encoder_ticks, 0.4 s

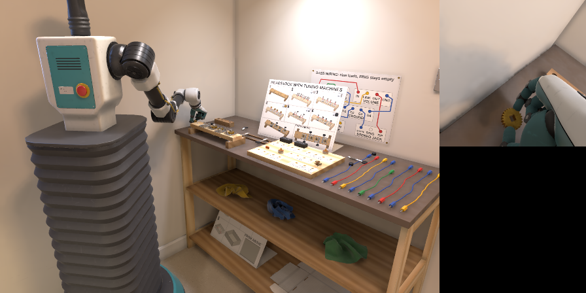R joints 41 -1 58 -2 -59 26, 680 -206 37, 9 24 -97, 94 -33 1, 14, tips 18 26 106, 18 66 108, 6 44 64, -10 41 57, -21 40 52. Torso joints 394. Base. Camera -979 -614 510, 93 15 -35, 15 -99 -2
2518,2032,2712,2023,1378,2339,14,18,26,106,18,66,108,6,44,64,-10,41,57,-21,40,52,394,0,0,2048

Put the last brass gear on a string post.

2433,2146,2983,2244,1175,2174,11,18,28,105,18,62,106,6,44,65,-10,42,58,-21,41,53,394,0,0,2048
